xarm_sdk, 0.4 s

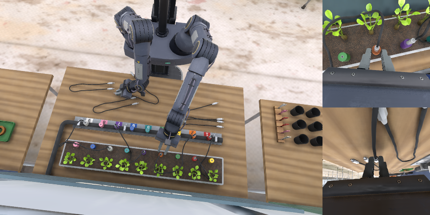R 403 -231 834, 0 -70 -71, 100 -1 1, 10. L 747 79 945, 57 -18 -80, -30 -95 0, 24. Base. Camera 891 38 1957, -35 1 -94, -10 99 5
right.set_servo_cartesian([403.2, -230.7, 834.0, 179.1, 44.6, 89.0])
right.set_gripper_position(78)
left.set_servo_cartesian([746.8, 78.8, 944.7, -179.8, -36.6, -17.5])
left.set_gripper_position(184)
base.move(0.0, 0.0, 0.0)

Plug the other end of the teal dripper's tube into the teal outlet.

right.set_servo_cartesian([397.4, -217.6, 943.8, 168.2, 31.3, 77.8])
right.set_gripper_position(4)
left.set_servo_cartesian([683.6, 95.8, 989.7, -179.8, -36.7, -18.5])
base.move(-0.1, 0.0, 0.0)
